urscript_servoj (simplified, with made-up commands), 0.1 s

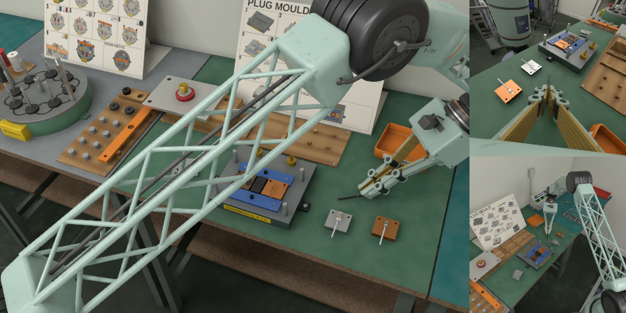R joints 35 62 70 14 91 15, 690 -361 807, -40 58 -71, 82 57 0, 4. Torso joints 34. Base. Camera -55 -458 1672, 60 36 -72, 44 -90 -9
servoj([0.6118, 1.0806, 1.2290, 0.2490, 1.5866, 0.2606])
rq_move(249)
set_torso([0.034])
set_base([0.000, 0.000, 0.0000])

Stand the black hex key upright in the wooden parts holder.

servoj([0.5995, 1.0440, 1.2543, 0.2230, 1.5648, 0.3271])
rq_move(255)
